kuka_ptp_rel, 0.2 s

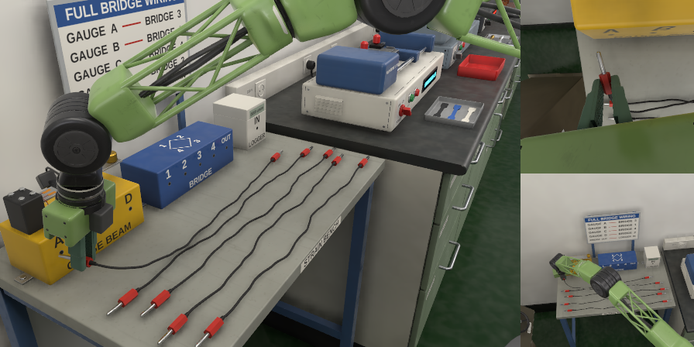R joints -14 68 51 -7 52 33, 1150 253 55, 17 -5 -98, -26 -96 1, 14. Torso joints 685. Base. Camera 831 842 542, 5 -88 -47, -100 -5 0

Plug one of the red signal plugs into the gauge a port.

PTP_REL {A1 -0.17, A2 1.31, A3 -2.42, A4 -1.09, A5 2.09, A6 8.76}
GRIP(6.9)
